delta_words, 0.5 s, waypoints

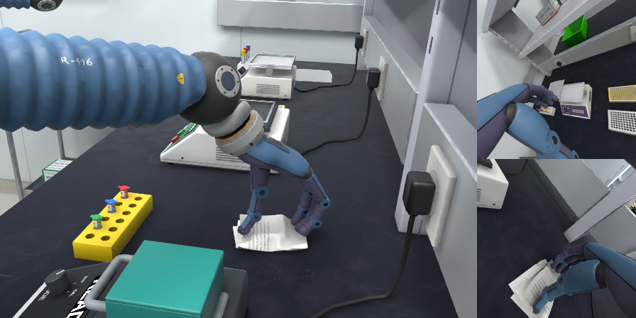R 57 346 559, 0 100 3, 98 -1 21, 66, tips 16 1 143, 23 81 142, 6 82 142, -11 82 137. L -122 -2 1250, 0 100 0, -82 0 -57, 116, tips 15 27 139, 23 -111 142, 6 -111 142, -10 -112 137. Camera 373, 1 40 92, 100 -2 0

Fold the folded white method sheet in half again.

R left 1 down 13 away 2 tipaway 0 close 1t501501500i500500500m500501500r500500500 L away 1 tipaway 0
